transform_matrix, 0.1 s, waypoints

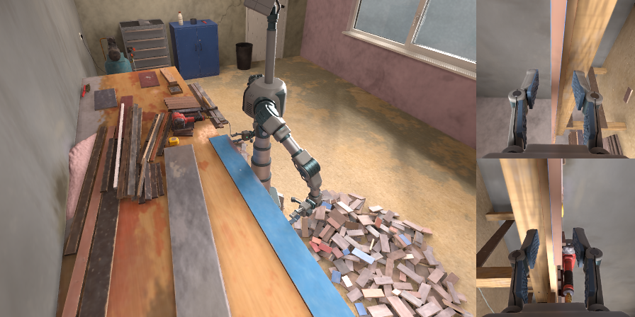R 181 -318 745, 95 33 -1, 1 1 100, 44. L -106 516 747, 80 61 1, 0 1 -100, 44. Base. Camera 258 1504 1950, -5 -79 -61, -100 6 0
right matrix: -0.325 0.007 0.946 0.181 0.946 0.006 0.325 -0.318 -0.003 1.000 -0.008 0.745; gripper: 0.044
left matrix: 0.606 0.001 0.795 -0.106 -0.795 0.010 0.606 0.516 -0.008 -1.000 0.007 0.747; gripper: 0.044
base: 0.000 0.000 0.000

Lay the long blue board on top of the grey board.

right matrix: -0.330 0.013 0.944 0.218 0.944 0.009 0.330 -0.305 -0.004 1.000 -0.016 0.747
left matrix: 0.605 -0.001 0.796 -0.069 -0.796 0.005 0.605 0.529 -0.005 -1.000 0.002 0.748
